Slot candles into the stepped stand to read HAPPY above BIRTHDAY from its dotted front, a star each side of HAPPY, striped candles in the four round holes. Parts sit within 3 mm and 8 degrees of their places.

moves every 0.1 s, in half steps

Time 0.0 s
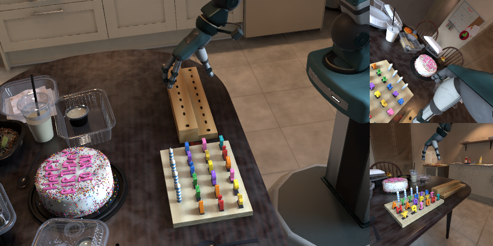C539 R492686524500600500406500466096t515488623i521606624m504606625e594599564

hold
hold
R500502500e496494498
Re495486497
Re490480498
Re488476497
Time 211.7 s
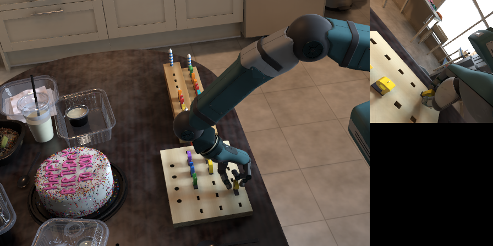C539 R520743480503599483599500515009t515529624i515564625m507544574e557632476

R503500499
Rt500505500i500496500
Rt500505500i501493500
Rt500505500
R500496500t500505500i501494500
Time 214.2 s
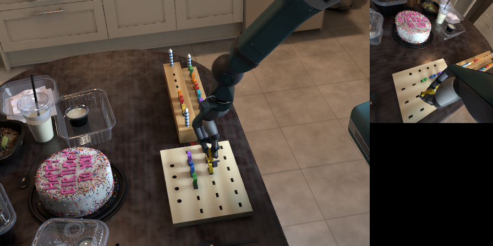C539 R503715481518589458433543561000t515535624i516557626m507544572e579595479

R481488493531420532500
R482488492537422530500
R482488492539422529500
R484490492542428528500
R487492494541438526500
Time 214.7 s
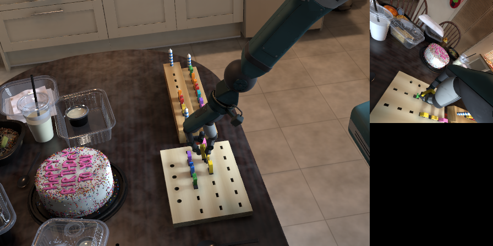C539 R499713481510599496402510514000t515535624i516557626m507544572e582592477

R492492494533452520500
R495496496519474511500
hold
hold
R500500500500500500500
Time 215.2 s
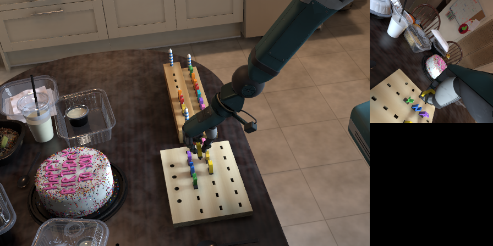C539 R496712481496599516401498487000t515535624i516557626m507544572e583592476

hold
hold
B504500500
B513500500
B524500501
B534500502
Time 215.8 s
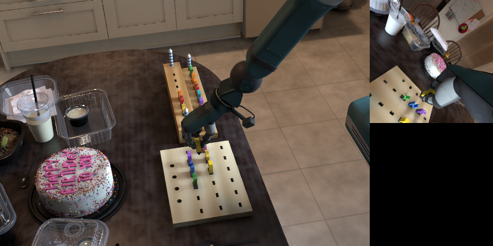C539 R496711486496599517401498487000t515535624i516557626m507544572e582592480

B542500502
B550500502
B557500503
B563500503
R500500500 B567500503
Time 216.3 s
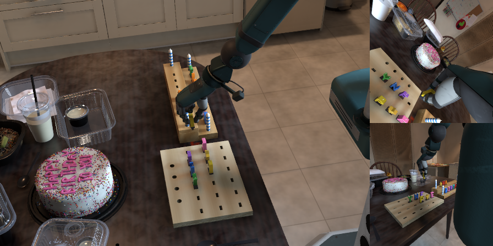C539 R491712515496599517401498486000t515535624i516557626m507544572e578592506

B571500503
B572500503
B572500503
B571500504
B568500504
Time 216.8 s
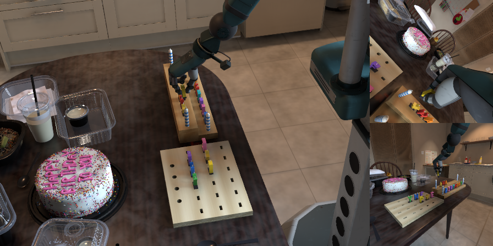C539 R485712550496599516401498485000t515535624i516557626m507544572e572592542

B564500503
B559500502
B551500502
B543500502
B534500502
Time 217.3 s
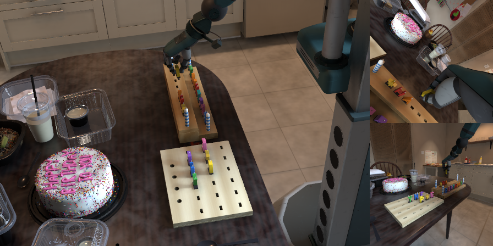C539 R481712574496599516401498484000t515535624i516557626m507544572e568592570

B526500501
B515500501
hold
hold
hold
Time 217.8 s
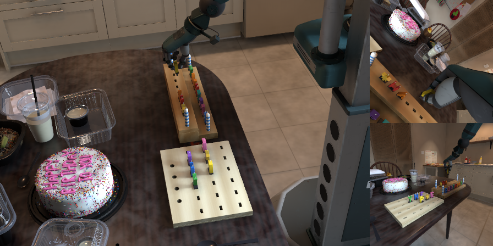C539 R480711580495599516401498483000t515535624i516557626m507544572e566592577

hold
hold
hold
R504530506500502504500
R505560513501502507500
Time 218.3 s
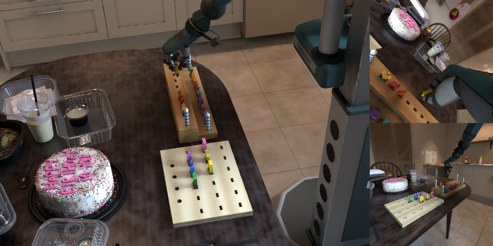C539 R481715581494598516401496484000t515535624i516557626m507544572e565593577

R503576512501502507500
R501572507
R503548504
R502520501
hold
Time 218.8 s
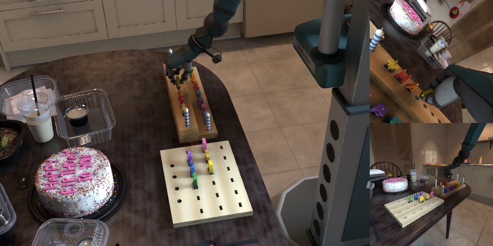C539 R481728582492598517401494485000t515535624i516557626m507544572e557601579

R500500500
hold
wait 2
R501506498
R500512496
R500514496
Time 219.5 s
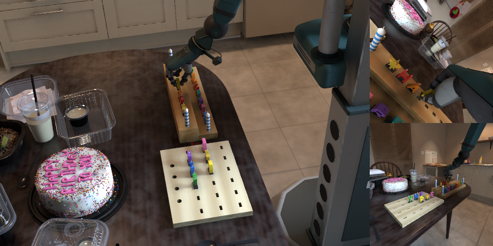C539 R481730582492598517401494485000t515535624i516557626m507544572e557602578

R501514498
R500518500
R500522500
R500520500
R500512500
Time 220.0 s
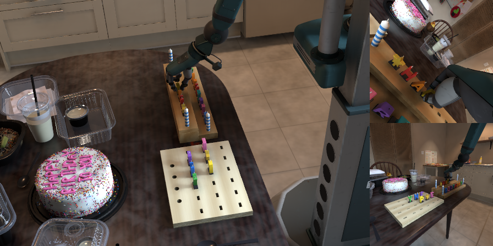C539 R480734582492598517401494485000t515535624i516557626m507544572e554605578

hold
hold
R501502498t501502500m500500499
Rt500501500i500499500
Rt500499500i500501500m500500501
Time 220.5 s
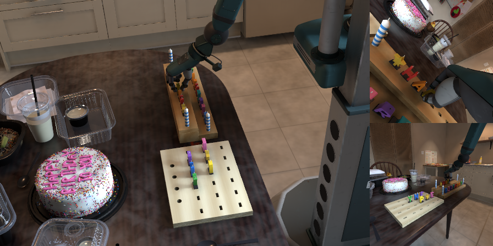C539 R481734582491598517401494485001t515535625i516558626m507544571e554606578

Rt500497500i500503500m500500501
Rt500495500i499505500
Rt500494500i499507500m500500501
Rt500497500i499505500
hold
